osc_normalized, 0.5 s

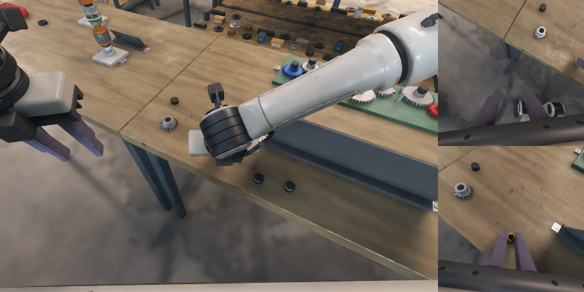R 461 -12 850, 50 1 -87, 2 -100 0, 17. L 369 250 983, 17 3 -98, 17 -98 0, 48. Base. Camera 143 -1 1302, 59 -1 -81, -1 -100 0

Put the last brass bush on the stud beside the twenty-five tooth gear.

[0.201, -0.205, 0.550, 0.002, 0.004, -0.032, 1.00, 0.000, 0.000, 0.000, 0.000, 0.000, 0.000, 0.24, 0.000, 0.000, 0.000]
